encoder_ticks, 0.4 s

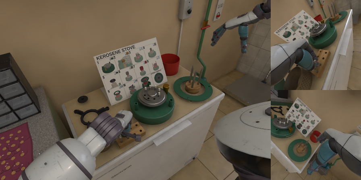R joints 37 104 31 111 110 -76 9, 595 -438 323, -1 0 -100, 94 34 -1, 119, tips 21 -14 152, 30 130 154, 6 130 155. L joints 137 74 -89 142 76 -59 37, 554 166 88, 7 -5 -100, -79 61 -9, 0, tips 21 -47 152, 25 -70 155, 9 -54 88. Torso joints 272. Camera 143 308 720, 68 -33 -66, -48 -88 -5
2469,3232,2396,3311,3300,1180,2155,119,21,-14,152,30,130,154,6,130,155,3603,2887,1036,3662,2918,1375,2465,0,21,-47,152,25,-70,155,9,-54,88,272

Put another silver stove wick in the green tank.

2469,3232,2396,3310,3300,1180,2154,119,21,-14,152,30,130,154,6,130,155,3632,2873,1070,3651,2967,1339,2471,0,23,-58,149,26,-60,151,9,-54,82,272
